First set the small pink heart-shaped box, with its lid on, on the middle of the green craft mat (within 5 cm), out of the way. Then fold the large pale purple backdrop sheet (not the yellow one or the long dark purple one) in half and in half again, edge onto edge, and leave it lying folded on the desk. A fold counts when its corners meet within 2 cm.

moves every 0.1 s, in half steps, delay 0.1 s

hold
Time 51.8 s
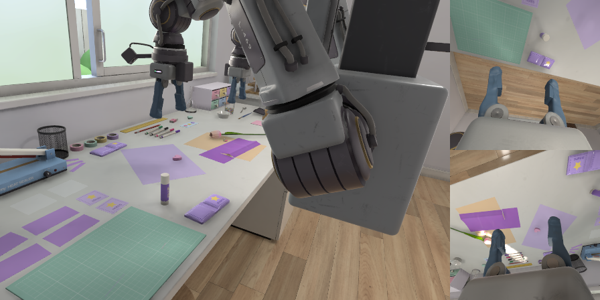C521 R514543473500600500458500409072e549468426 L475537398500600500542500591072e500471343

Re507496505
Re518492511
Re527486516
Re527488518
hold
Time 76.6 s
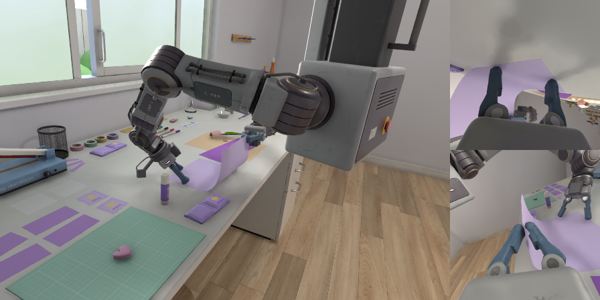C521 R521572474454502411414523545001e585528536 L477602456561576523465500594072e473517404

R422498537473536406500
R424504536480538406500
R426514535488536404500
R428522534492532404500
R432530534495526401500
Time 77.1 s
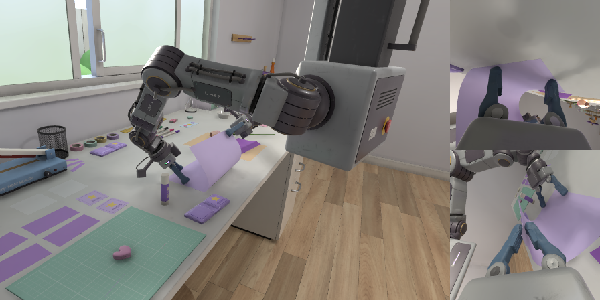C521 R507573480443522421454571553001e584523536 L477602456561576523465500594072e473517404

R434538533493522401500
R436550533490514405500
R437564530487510416500e425550458
R441584526487506440500e432586455
R450600521492504464500e443606454
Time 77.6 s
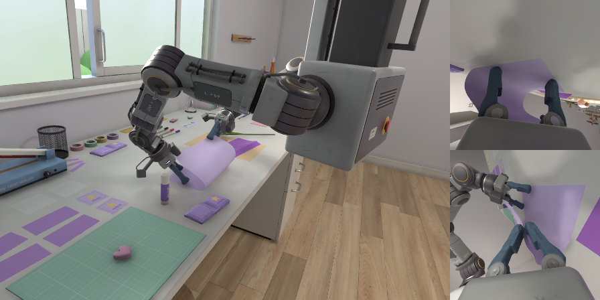C521 R493583487459550424512586550001e572521529 L477602456560576523465500594072e473517404

R467600515494502483500e457602456
R482590509
R493564503 L499504498
R498540501 L496500497
L488490494
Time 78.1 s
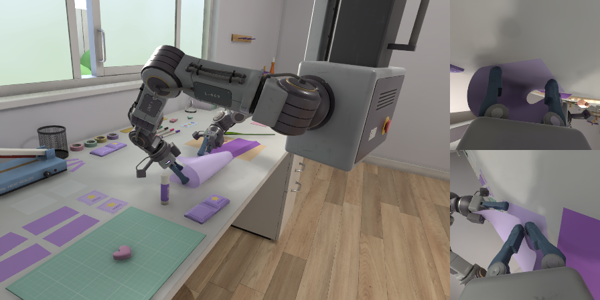C521 R487600489464552422523586546001e563539521 L477602456561576523465500594072e473517404

L475476490499500503500
L449462482497500508500
L430454473493500514500
L435436475491500522500
L455420484490500529500
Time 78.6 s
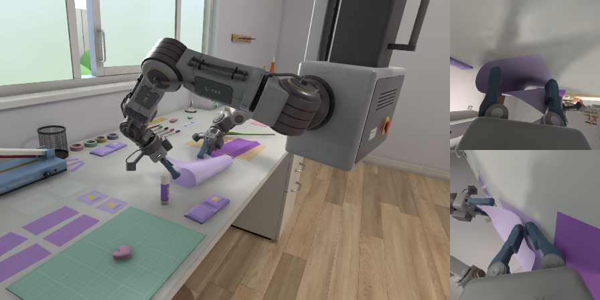C521 R487601490463552423522586547001e563541520 L467595452555581521465500594072e474511403

L481416493488502530500
L497426499489502527500
L503450501
L503474501496500511500
L502490499
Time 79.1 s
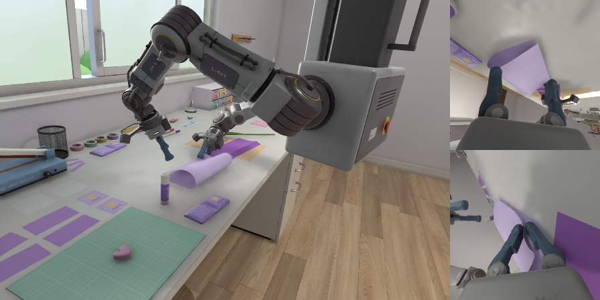C521 R487601490463552423522586547001e563541520 L465582452542590516465500594072e478499402

hold
hold
hold
L508500503499506503500
L517498503502514508500
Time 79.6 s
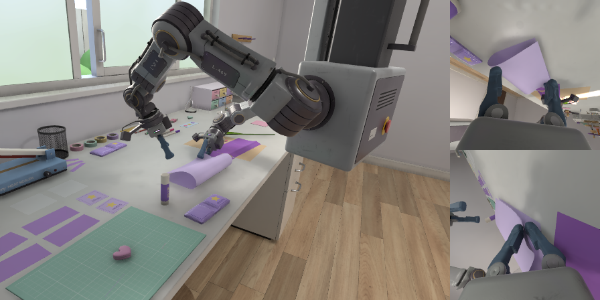C521 R487601490463552423522586547001e563541520 L465581452540590515465500594072e479497402

L530494508502524514500
L540492510505532520500
L545490512506538522500
L548490513507540523500
L550490512505542524500
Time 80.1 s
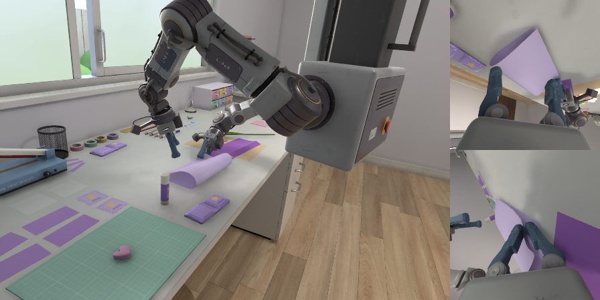C521 R487601490464552423522586547001e563541520 L472580453532594511484494599072e482492404

L551492514505542524500
L552496515502540523500
L551504520502540523500
L556518529500540524500
L558530534498540523500
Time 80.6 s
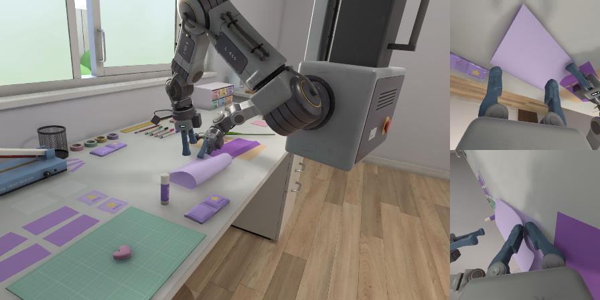C521 R487601490464552423522586547001e563541520 L482579457518598506514492599072e490485409

L562538537496540524500
L562544537496538524500
L557554526496530520500
L549562514498522514500
L538566502e503538545
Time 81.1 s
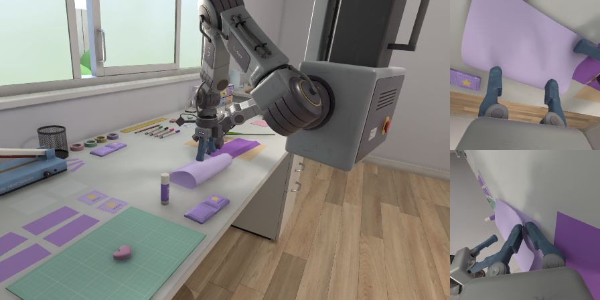C521 R487601490464552423522586547001e563541520 L495589464502600500541499591072e499486426

L530564497e494540534
L520558495e488538526
L513548494
L507534497
hold
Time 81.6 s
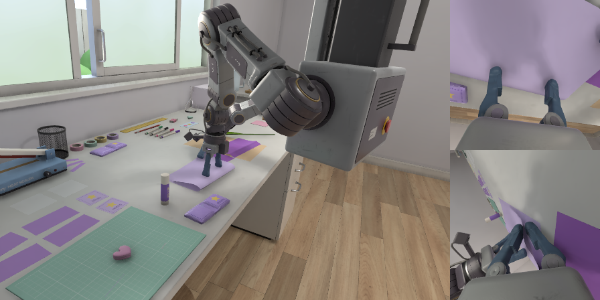C521 R487601490463552423522586547001e563540520 L499601463500600500543500590072e498493432

L498496501
L496474502
L502458499
L511452495
L519460489
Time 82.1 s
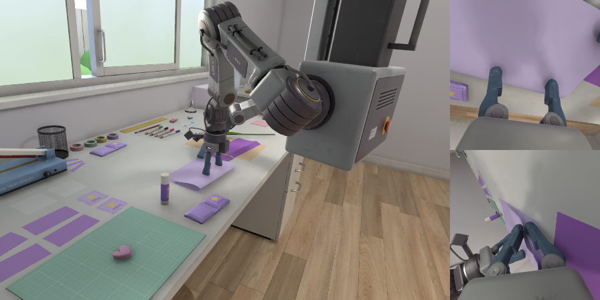C521 R487601490463552423522586547001e563541520 L500596463500600500543499590072e499490429

L524470486
L520482491
L513492494
hold
hold
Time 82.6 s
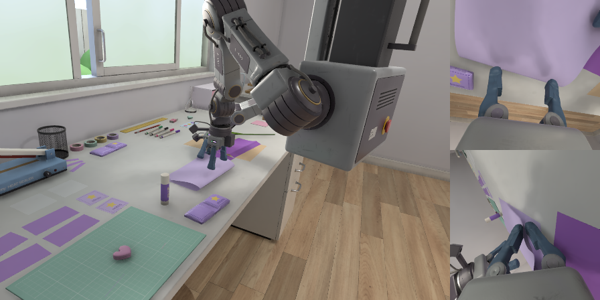C521 R487601490463552423522586547001e563540520 L503592461500600500543500590072e500486427

hold
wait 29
L491504480500504500500
L481512460500508500500
L473526444500512500500
L475538443498512501500
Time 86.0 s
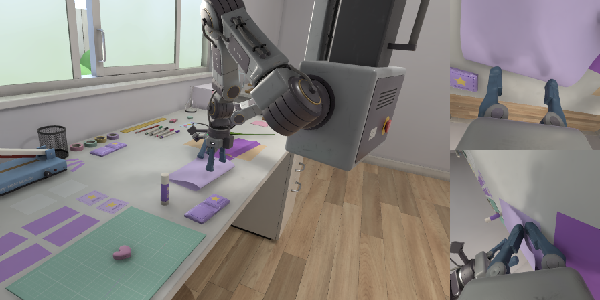C521 R487601490463552423522586547001e563540520 L501593458500600500545500589072e499486426

L485546459
L493546477
L498540490500502500500
L498530496
L499508498
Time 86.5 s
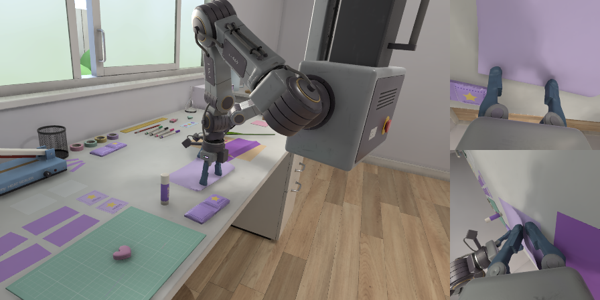C521 R487601490463552423522586547001e563540520 L499602451500600500549500587072e495491426

L503486501
L508464512
L515454528
L534460557
L548474583
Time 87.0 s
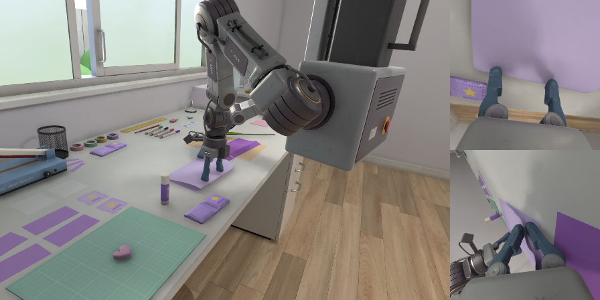C521 R487601490463552423522586547001e563540520 L500597454500600500549500587072e496489426

L556494595
L554512592
L540530565
L526540541
L513542518
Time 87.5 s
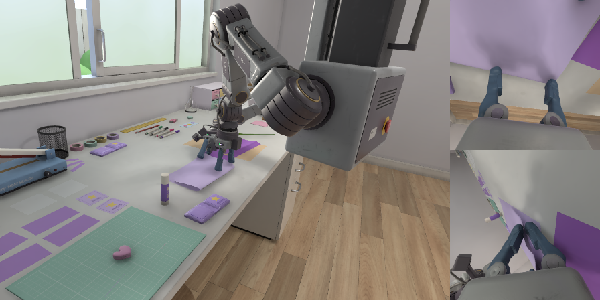C521 R487601490463552423522586547001e563540520 L510599471500600499549500587072e505493437

L505534506
L501524502
R502500499500500500511
R502498499
R502496499
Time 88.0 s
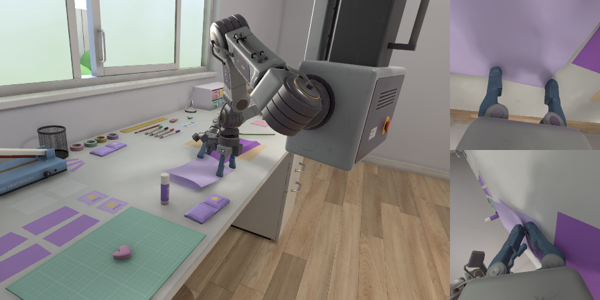C521 R487601490463552423522586547003e563540520 L511603472500600500549500587072e505497439

R505494506
R511496519
R519496535
R523492549
R524492551
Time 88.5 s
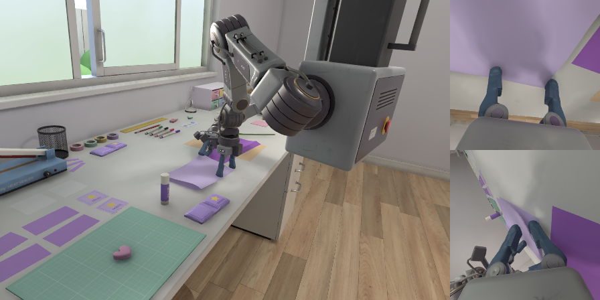C521 R490599494463552423522586547012e565539523 L510603472500600500549500587072e505497439

R521492543
R513496527
hold
hold
hold
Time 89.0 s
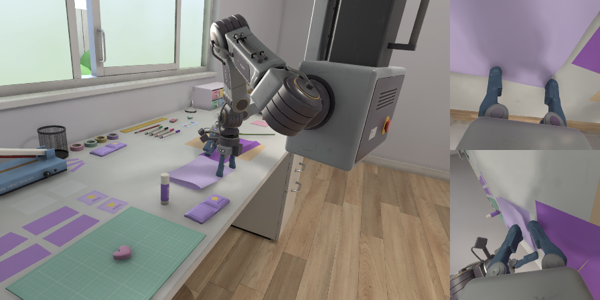C521 R492598499463552423522586547012e567538525 L510603472500600500549500587072e505497439

hold
R501498502501500502540 L502504499500498500500
R504492509504498509540 L514504498500490500500
R510482517509498520540 L530504497500480500500
R516468530515496537539 L550504498500466500500
R522456538521494550500 L564504501500452500500
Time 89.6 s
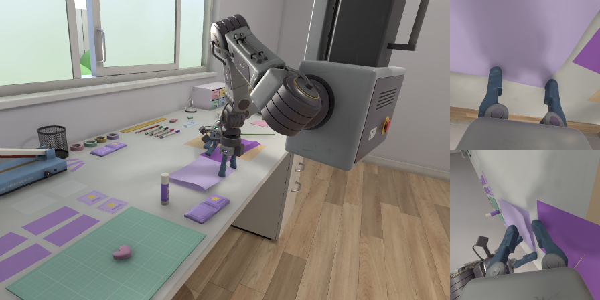C521 R493597501461552424516585550027e569537526 L513603472500600500544500590072e505497440

R526448545523492558500 L566504509500444500500
R527444547524490560500 L561504517499440498500e503526516
R528450544524484560500 L551504523499440498500e493536514
R530456539525478557500 L540504523499438498500
R532466536525470552500 L526504523500438500500
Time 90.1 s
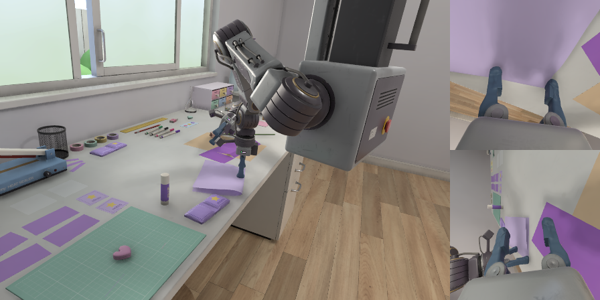C521 R498586511446544429476573564054e582529535 L525603475500600500502500600072e506501443

R534470530524466551500 L517504521500438500500
R534474530526464550500 L507504519500438500500
R535476528526462550500 L498504514500438500500
R539480521528462549500 L489504510500438500500
R542486513527460547500 L483504506500438500500
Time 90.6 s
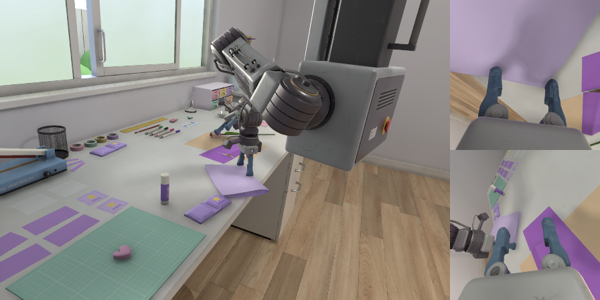C521 R505580516449540424441548565054e586528537 L527603478500600500464500593072e506504444

R544492508529460546500 L476504500500438500500
R546496505529460544500 L470504497500438500500
R549498501529460544500 L467504496500438500500
R553500495528460544500 L466504494498438501500
R559502485525460548500 L469504495498440501500
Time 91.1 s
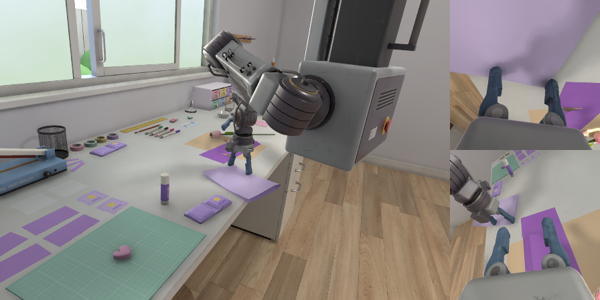C521 R514579518458541419415512551054e588525537 L522603479500600500428500570072e501507442

R569506472521460550500 L471504494498444501500
R577510461518460551500 L478498495500458500500
R582510454515460550500 L485490496500474500500
R585512451515460550500 L495478494502496495500e490480483
R584514445515460550500 L501472493505516487500e484474475
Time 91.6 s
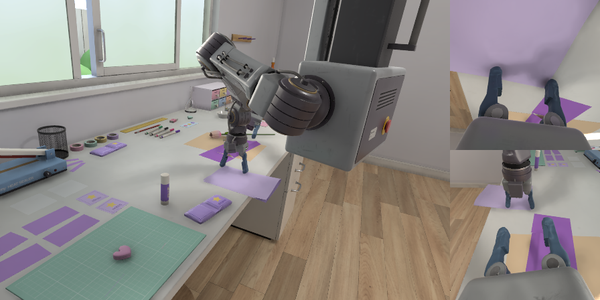C521 R529580512466540415407474525054e592519538 L517603478500600500411500545072e497508440

R580522431518460551500 L507476488509538476500
R578526417519460551500 L511482481511556466500
R576532409519462551500 L512488479512568461500
R575534405521462550500 L515490475515574457500
R568536406524464551500 L516492477515576457500
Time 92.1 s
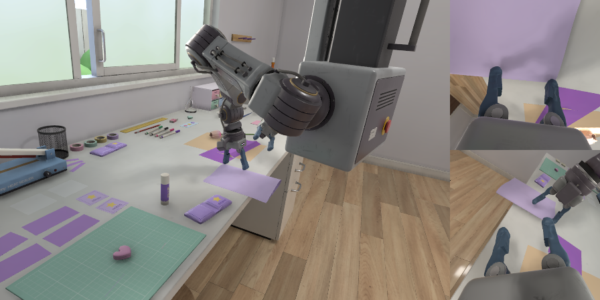C521 R545585497475540412420440495054e589510536 L519598475520598503430512571072e491505433

R559538406527466552500 L515492475517576457500
R541544410529472553500 L515490475515576457500
R522548415530478554500 L514490473515574457500
R506554429531484556500 L514490473515574457500
R498556444531490556500 L513490472517574457500
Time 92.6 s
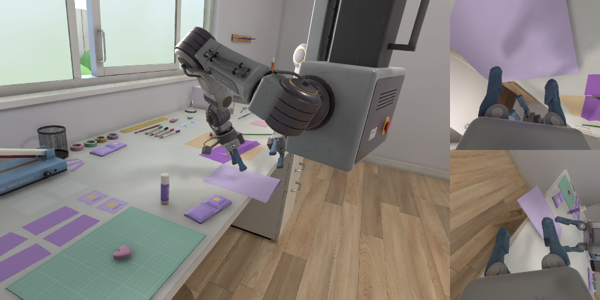C521 R553594478476548416451419468054e578507530 L522597470548588495481516597072e486507427

R495552461528494549500 L513490472517576457500
R493542477521496539500 L511492473515574457500
R495526489514498524500 L509492478512564464500
L508494483509550472500
L506496488507530481500
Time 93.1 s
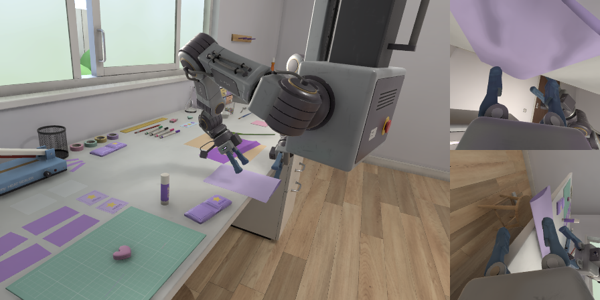C521 R552602471465552422477414454054e573516529 L524595464564573474533504594072e488509431

hold
L501500497501506497500
hold
R500500500
hold
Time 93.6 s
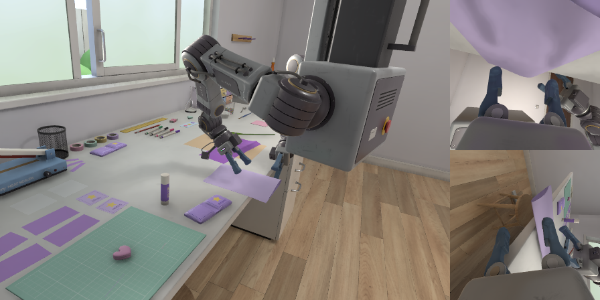C521 R552603471464552423478415453054e573517529 L525594463565570469543500590072e489510433

R499500494 L501502497
R499500483500502500500 L506508495
R496500469 L513518490500502500500
R495500452500504500500 L520528486500504500500
R492500442500504500500 L522534485500506500500
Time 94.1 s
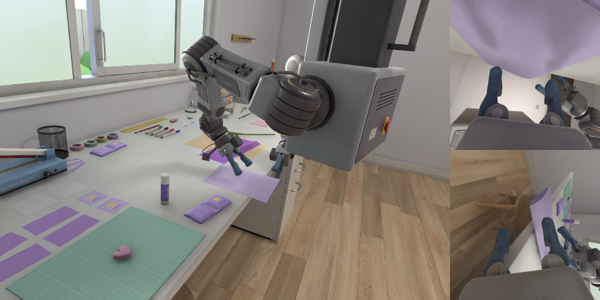C521 R552603467463552423477415453054e571518528 L526597462564570469544500590072e490511434

R491500438500506500500 L520534486
R490498447 L513528490
R490500460 L508520494500502500500
R493500477500502500460 L504514498
R497502488500500500460
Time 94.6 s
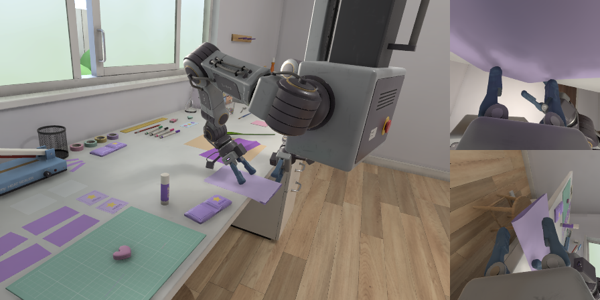C521 R550603457461552424476415454054e567522526 L529602460564570467546500589072e490515435

R500504496500500500460 L500504500
hold
R501502502500500500460
R501500502500500500460
hold
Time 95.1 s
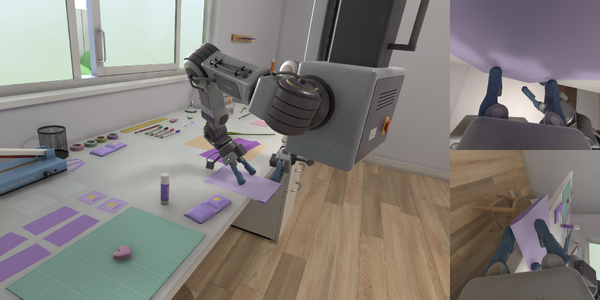C521 R550603457461552424476415454022e567522526 L529602460564570467546500589072e490515435

R500500500
hold
hold
hold
R500496500497500493500e496492495
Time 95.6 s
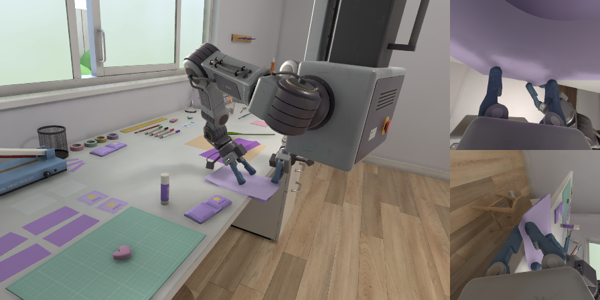C521 R550603457461552424476415454001e567522526 L529602460564570467546500589072e490515435

R500492500491500486500e492484493
R499484503484500476500
R499478503477500466500
R495472504471502456500
R493468503465502450500
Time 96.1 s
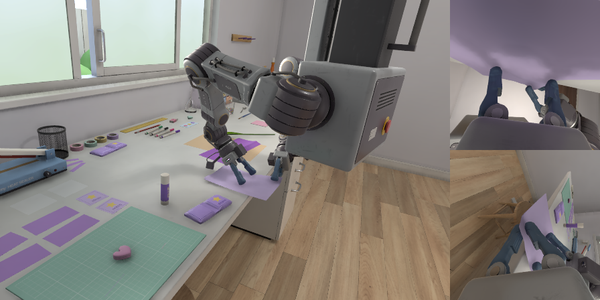C521 R549601457468550419464415462001e566519525 L529602460564570467546500589072e490515435

R489466505462504447500
R486464509459506446500
R483466510456508445500
R479466512455510446500
R477468513455512446500
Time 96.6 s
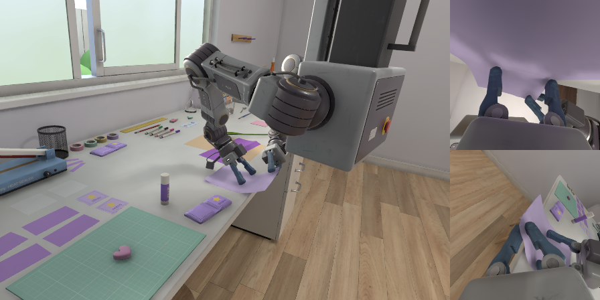C521 R547594458481535408433427486001e568518526 L529602460564570467546500589072e490515435

R476470514456514445500
R474474515458516445500
R472476515461516445500
R476482514469514453500 L500502500
R479486512476510463500 L496498502
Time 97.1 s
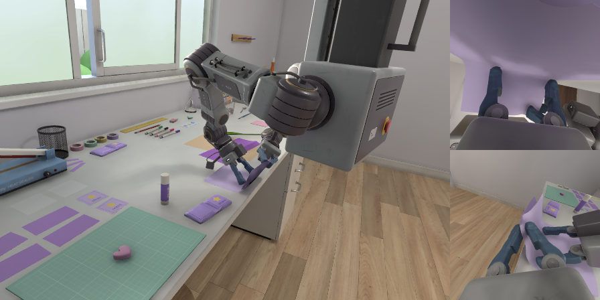C521 R542588461481514403410457511001e574526531 L529602460564570467546500589072e490515435

R487492506485506478500 L489486505
L477476508
L452472511
L426474513
L400482514
